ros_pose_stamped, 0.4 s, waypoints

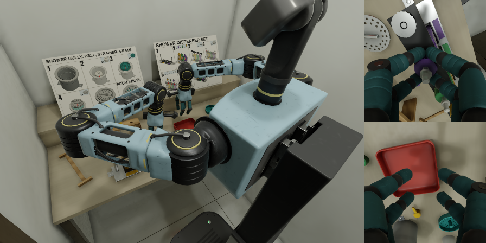R 494 -123 131, 0 0 -100, 94 -33 0, 31, tips 18 -24 131, 19 24 131, -19 24 131, -19 -24 131. L 405 103 154, 0 0 -100, -79 61 0, 0, tips 19 8 129, 19 -8 129, -19 -7 129, -19 9 129. Base. Camera -116 428 778, 55 -50 -66, -63 -77 6
right_pose: {position: {x: 0.4936, y: -0.1233, z: 0.1307}, orientation: {x: -0.816, y: -0.578, z: 0.002, w: 0.000}}
right_gripper: {position: 0.0310}
right_thumb: {thumb_x: 0.0183, thumb_y: -0.0236, thumb_z: 0.1312}
right_index: {index_x: 0.0186, index_y: 0.0236, index_z: 0.1312}
right_middle: {middle_x: -0.0186, middle_y: 0.0239, middle_z: 0.1308}
right_ring: {ring_x: -0.0186, ring_y: -0.0236, ring_z: 0.1311}
left_pose: {position: {x: 0.4048, y: 0.1030, z: 0.1540}, orientation: {x: 0.443, y: -0.896, z: 0.002, w: 0.000}}
left_gripper: {position: 0.0000}
left_thumb: {thumb_x: 0.0193, thumb_y: 0.0077, thumb_z: 0.1293}
left_index: {index_x: 0.0186, index_y: -0.0079, index_z: 0.1292}
left_middle: {middle_x: -0.0186, middle_y: -0.0075, middle_z: 0.1290}
left_ring: {ring_x: -0.0186, ring_y: 0.0090, ring_z: 0.1294}
base: {forward: 0.0000, left: 0.0000, turn_left: 0.000}

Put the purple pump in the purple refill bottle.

right_pose: {position: {x: 0.4935, y: -0.1233, z: 0.1307}, orientation: {x: -0.816, y: -0.578, z: 0.002, w: 0.000}}
right_gripper: {position: 0.0313}
right_thumb: {thumb_x: 0.0183, thumb_y: -0.0238, thumb_z: 0.1312}
right_index: {index_x: 0.0186, index_y: 0.0237, index_z: 0.1311}
right_middle: {middle_x: -0.0186, middle_y: 0.0234, middle_z: 0.1311}
right_ring: {ring_x: -0.0186, ring_y: -0.0240, ring_z: 0.1312}
left_pose: {position: {x: 0.4047, y: 0.1032, z: 0.1536}, orientation: {x: -0.096, y: -0.995, z: -0.001, w: 0.003}}
left_thumb: {thumb_x: 0.0189, thumb_y: 0.0039, thumb_z: 0.1279}
left_index: {index_x: 0.0186, index_y: -0.0002, index_z: 0.1259}
left_middle: {middle_x: -0.0186, middle_y: 0.0001, middle_z: 0.1258}
left_ring: {ring_x: -0.0186, ring_y: 0.0007, ring_z: 0.1258}
base: {forward: -0.0002, left: 0.0000, turn_left: 0.000}
